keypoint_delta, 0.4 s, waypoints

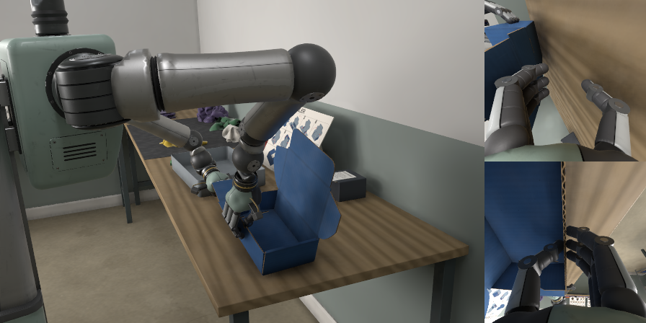R -27 517 1113, -11 93 34, -89 5 -45, 0, tips 0 -10 145, 23 10 147, 0 8 146, -23 7 146. L -54 556 1352, 48 48 -74, -8 86 50, 52, tips 0 36 145, 23 -34 147, 0 -34 147, -23 -34 147. Base. Camera 1425, -1 29 96, 100 5 0

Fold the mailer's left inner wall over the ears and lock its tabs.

R499500501516499506487501491t500489500i500508500m500510500r500510500 L500500500499504503500496498t500500501i500499500m500499500r500499500 B500500500
